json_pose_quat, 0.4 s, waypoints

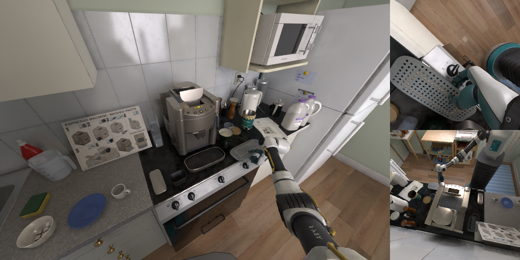R 593 -493 933, 81 36 -47, -42 -20 -88, 18, tips 15 30 124, 24 63 126, 7 63 125, -10 40 66, -22 39 60. Base. Camera 88 -39 1576, 78 -14 -60, -18 -98 -1
{"arm": {"position": [0.593, -0.493, 0.933], "rotation": [0.432, -0.721, 0.463, -0.281], "gripper": 0.018, "thumb": [0.015, 0.030, 0.124], "index": [0.024, 0.063, 0.126], "middle": [0.007, 0.063, 0.125], "ring": [-0.010, 0.040, 0.066], "little": [-0.022, 0.039, 0.060]}, "base": [0.000, 0.000, 0.000]}

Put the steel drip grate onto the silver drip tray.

{"arm": {"position": [0.595, -0.493, 0.933], "rotation": [0.431, -0.721, 0.464, -0.282], "gripper": 0.009, "thumb": [0.015, 0.034, 0.124], "index": [0.024, 0.058, 0.125], "middle": [0.007, 0.058, 0.125], "little": [-0.021, 0.039, 0.060]}, "base": [0.000, 0.000, -0.001]}
